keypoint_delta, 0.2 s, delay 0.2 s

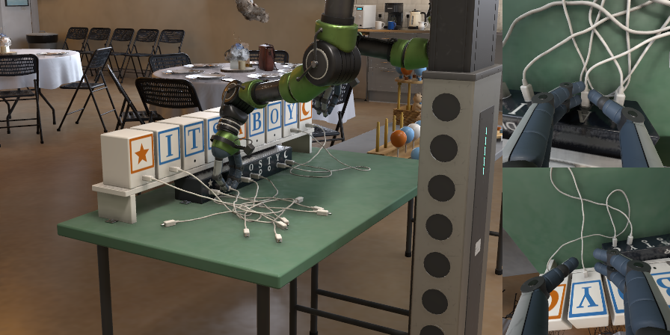R 229 346 2162, -21 97 14, -59 -1 -81, 22, tips 0 -20 146, 12 19 146, -12 19 147. L -65 491 1824, 3 99 15, -60 14 -79, 5, tips 0 11 145, 12 -10 147, -12 -13 147. Base. Camera 1328, 0 24 97, 100 1 0

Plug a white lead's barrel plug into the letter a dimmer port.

R490561424503501493481489539t500500500i500500500 L501498500489502487510498515t500511501i500490500m500494499 B500500500
